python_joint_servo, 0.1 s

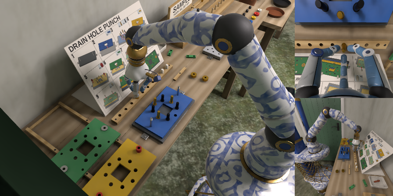R joints -11 36 -13 87 9 58 -65, 578 14 45, 0 0 -100, 50 87 0, 23, tips 0 -20 146, 16 10 147, -17 10 147. Torso joints 438. Base. Camera 166 562 768, 37 -56 -75, -82 -57 2
arm.servo_j([-0.187, 0.629, -0.232, 1.513, 0.158, 1.016, -1.136])
arm.gripper.move(0.023)
arm.move_thumb(0.000, -0.020, 0.146)
arm.move_index(0.016, 0.010, 0.147)
arm.move_middle(-0.017, 0.010, 0.147)
torso.move(0.438)
base.move(0.000, 0.000, 0.000)

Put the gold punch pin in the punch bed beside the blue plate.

arm.servo_j([-0.183, 0.648, -0.226, 1.530, 0.162, 0.978, -1.139])
arm.move_thumb(0.000, -0.020, 0.147)
arm.move_index(0.016, 0.010, 0.146)
arm.move_middle(-0.018, 0.010, 0.147)
